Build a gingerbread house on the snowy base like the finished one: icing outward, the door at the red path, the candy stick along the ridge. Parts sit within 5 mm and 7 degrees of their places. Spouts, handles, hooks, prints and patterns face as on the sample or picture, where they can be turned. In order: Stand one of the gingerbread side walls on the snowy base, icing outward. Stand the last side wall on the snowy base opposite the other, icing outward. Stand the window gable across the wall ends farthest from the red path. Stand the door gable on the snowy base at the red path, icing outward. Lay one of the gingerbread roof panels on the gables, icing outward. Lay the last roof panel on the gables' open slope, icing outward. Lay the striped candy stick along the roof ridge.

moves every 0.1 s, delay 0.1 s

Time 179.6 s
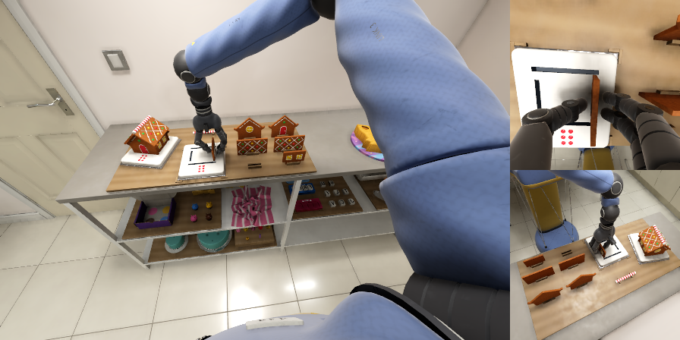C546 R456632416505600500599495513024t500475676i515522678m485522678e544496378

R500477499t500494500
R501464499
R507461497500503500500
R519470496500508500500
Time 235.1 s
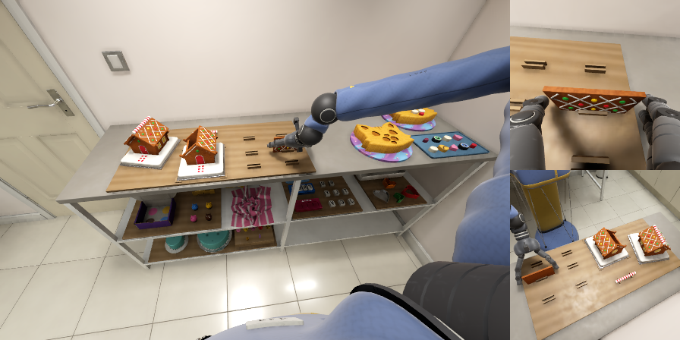C546 R541634428491570571599500513152t500408677i515591678m485590678e648523352

R498507507e507521498
hold
hold
hold
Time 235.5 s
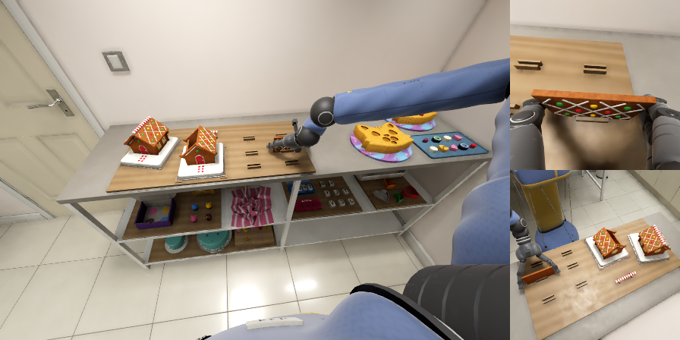C546 R541637431490570571599500514152t500408677i515591678m485590678e650530353

hold
Rt500504500i500496500m500495500
Rt500505500i500495500
Rt500505500m500495500
Rt500504500i500496500m500495500
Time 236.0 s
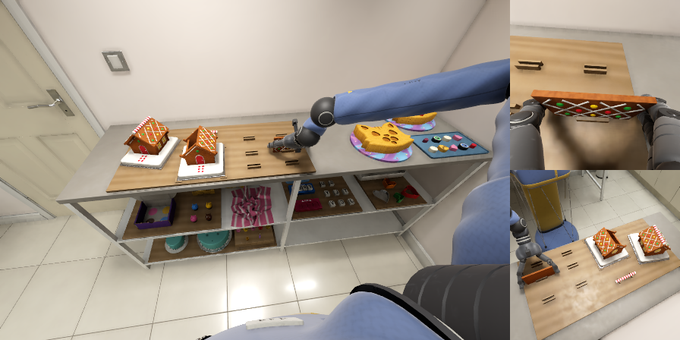C546 R541637431490570571599500514149t500413677i515586678m485585678e650531352

Rt500504500i500496500m500495500
Ri500496500m500495500
Rt500498500i500502500m500496500
Rt500497500m500495500
Rt500503501i500497500m500499500
Rt500509502i500493501m500498501
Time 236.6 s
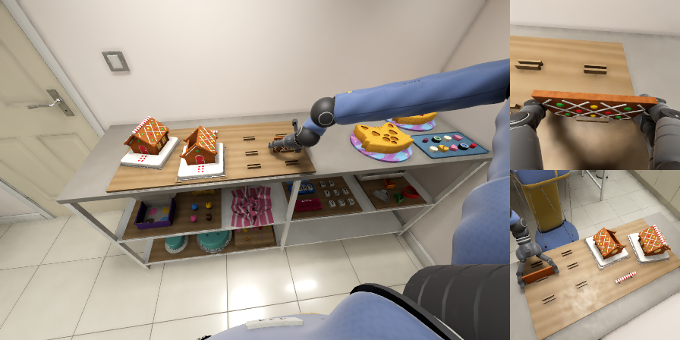C546 R541637431490570571599500514145t500413676i515585678m485578678e650531352

Rt500512503i500492502m500496502
Rt500508502i500495501m500494502
Rt500507501i500494501m500492501
hold
Ri500496501m500493501
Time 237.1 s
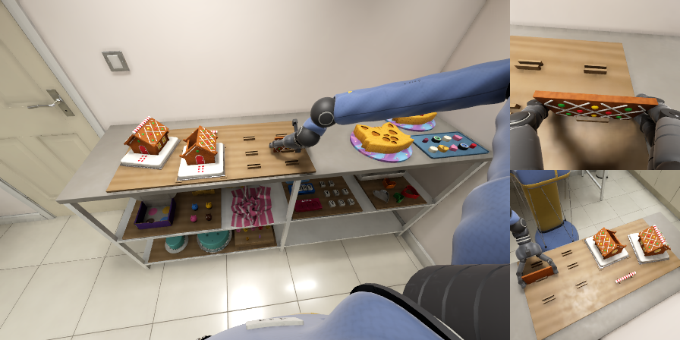C546 R541637431490570571599500514136t500419677i515579679m485577678e650531352

R499497499
R499489499
R497479498
R490468497499502500500
R481461496497505500500
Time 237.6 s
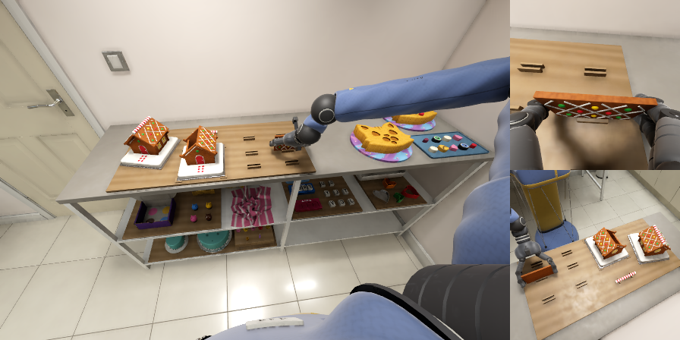C546 R541634431490570571599500514135t500420677i515578679m485577678e650529352

R471464495495509499500
R467472495493513499500
R463475495492515499500
R462476494491516500500
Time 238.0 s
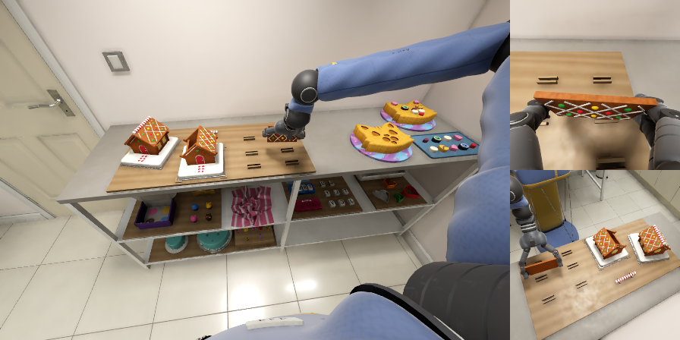C546 R531621429498574567600501503135t500420677i515578679m485577678e633516362

R461477493490517500500e431469525
R460479492490518501500e429461517
R457479492491518502500e427453509
R456479492491517502500e429450501
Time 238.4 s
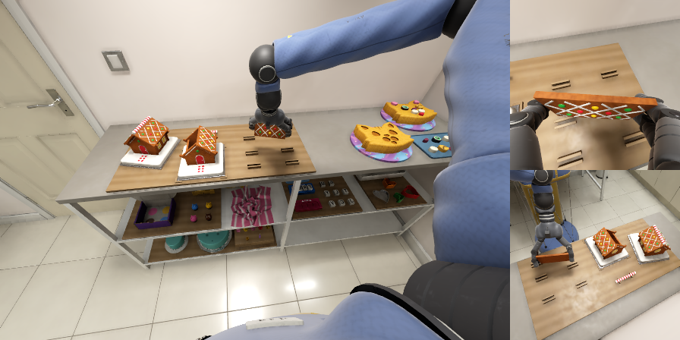C546 R514611426513583554597501476135t500420677i515578679m485577678e598495372

R456480492491516503500e433456496
R458482493491517503500e438462493
R459484494491517504500t500507502i500495501m500491502e444469492
R459485494492516505500e454482496
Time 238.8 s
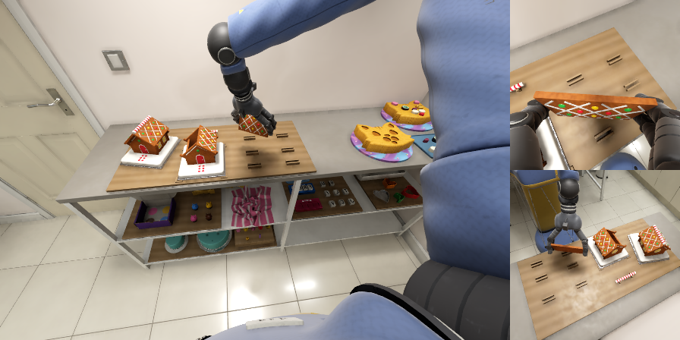C546 R497604423521590538588500453135t500420677i515578679m485577678e571478369

R457486492492516506500e459490497
R458487492492516506500e461492496
R458488493493516506500e467498499
R458489493494516507500e473507504
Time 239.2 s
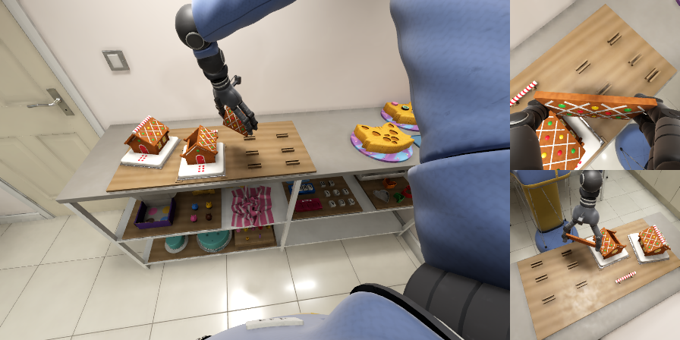C546 R482600420521595524576500435134t500420677i515577679m485576679e558474367

R458492492494516508500e477512507
R458493492494516508500e475506502
R458495492495516508500e476504500
R457497492496516508500e480510504
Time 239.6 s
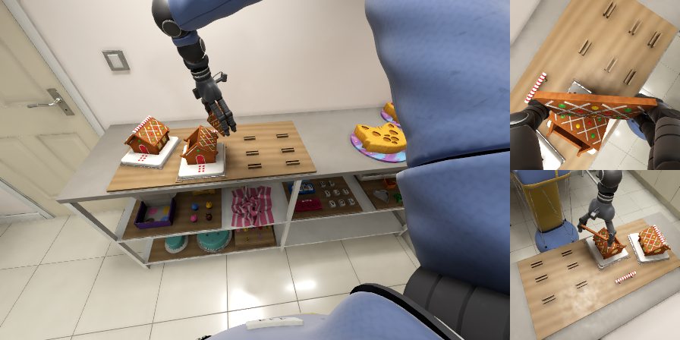C546 R465597417516598511558500419133t500420677i515577679m485576679e547475368

R458501492496516509500e487519510
R459504493496516509500e491524512
R462511493497516510500e494527514
R464517492498516510500
